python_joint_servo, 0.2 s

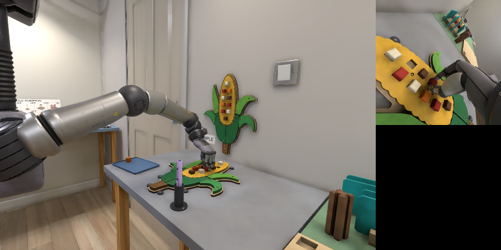R joints 117 1 18 49 -53 -83 114, 619 -194 29, -1 0 -100, -3 -100 0, 6, tips 13 26 104, 13 50 105, 5 38 53, -9 36 47. Torso joints 606. Base. Camera 99 -676 286, 65 75 -13, 76 -65 2
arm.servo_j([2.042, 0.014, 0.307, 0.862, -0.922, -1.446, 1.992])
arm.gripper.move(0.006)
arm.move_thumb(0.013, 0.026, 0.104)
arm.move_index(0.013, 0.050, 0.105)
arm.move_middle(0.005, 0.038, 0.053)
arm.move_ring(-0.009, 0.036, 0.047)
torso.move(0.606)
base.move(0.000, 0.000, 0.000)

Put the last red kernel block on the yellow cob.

arm.servo_j([2.042, 0.015, 0.307, 0.863, -0.922, -1.446, 1.993])
arm.gripper.move(0.000)
arm.move_thumb(0.015, 0.039, 0.100)
arm.move_index(0.015, 0.038, 0.101)
arm.move_ring(-0.009, 0.037, 0.047)
